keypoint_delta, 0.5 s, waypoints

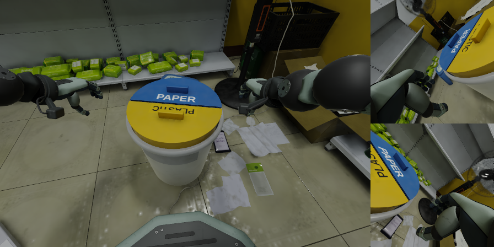R 178 312 358, -1 97 24, -6 -24 97, 50, tips 12 8 104, 17 70 105, 3 70 105, -11 71 102. L -276 315 361, 8 97 22, -34 24 -91, 50, tips 13 -9 104, 18 -71 105, 4 -71 105, -11 -71 102. Base. Head -6 48. Camera 784, 0 74 67, 100 0 0

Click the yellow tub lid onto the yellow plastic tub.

R511502492501501498500497506t500500500i500501500m500500500r500500500 L500500500t500500500i500500500m500500500r500500500 E499500
